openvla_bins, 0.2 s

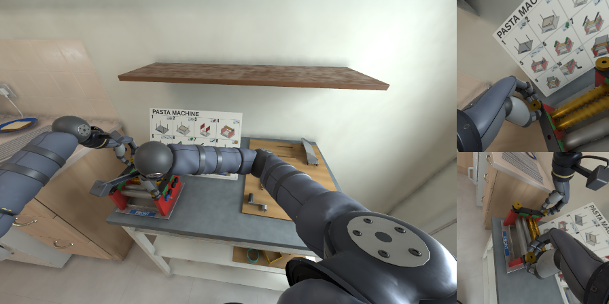R -236 125 488, -1 78 62, -68 -46 57, 21, tips 12 27 124, 24 63 126, 6 64 126, -10 42 56, -22 41 51. L -381 29 606, 0 78 63, -12 62 -77, 21, tips 14 -28 124, 24 -64 125, 6 -63 125, -10 -42 57, -22 -42 51. Base. Head -33 39. Camera 546, 0 -78 -63

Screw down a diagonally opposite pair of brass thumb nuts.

128 128 129 128 95 100 73 128 125 128 128 131 128 128 130 128 128 128 128 128 128 128 128 128 128 128 94 103 70 128 130 128 128 127 128 128 126 128 128 128 128 128 128 128 128 128 128 128 128
